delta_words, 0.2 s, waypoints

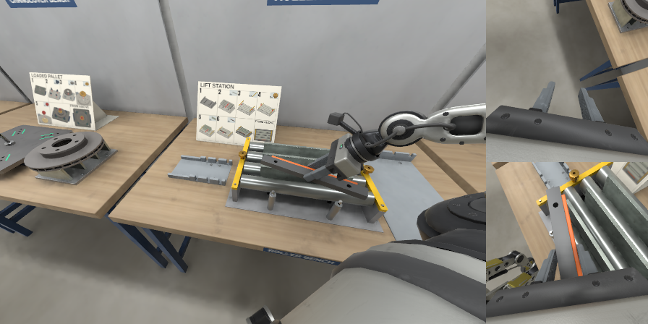R 191 325 320, -49 83 27, 48 0 88, 38. L -541 277 -33, -42 84 35, 64 0 77, 46. Base. Head -28 42. Camera 508, 0 67 74, 100 0 0

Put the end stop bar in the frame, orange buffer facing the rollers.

R right 1 down 18 near 18 ccw 9 close 10 L right 0 B500500500
